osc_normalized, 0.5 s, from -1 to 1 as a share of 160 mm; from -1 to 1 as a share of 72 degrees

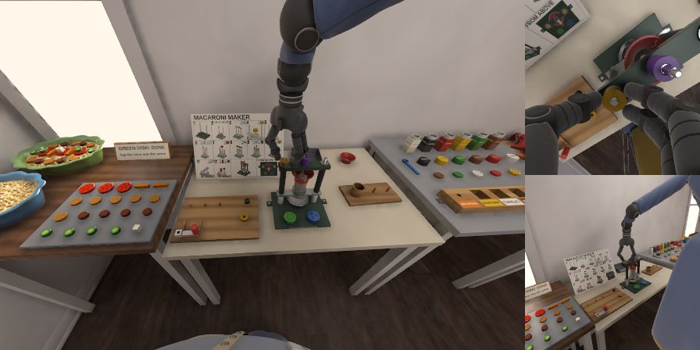R 613 3 239, 1 1 -100, -49 -87 -1, 26, tips 0 -25 177, 15 24 178, -15 24 178. Head 8 42. Camera 138 8 587, 74 10 -67, 14 -99 0

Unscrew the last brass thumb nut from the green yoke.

[0.009, 0.000, 0.024, 0.001, 0.001, -0.344, 0.60, 0.000, -0.012, -0.001, 0.000, 0.000, 0.000, 0.000, 0.007, 0.000, 0.000, 0.000]
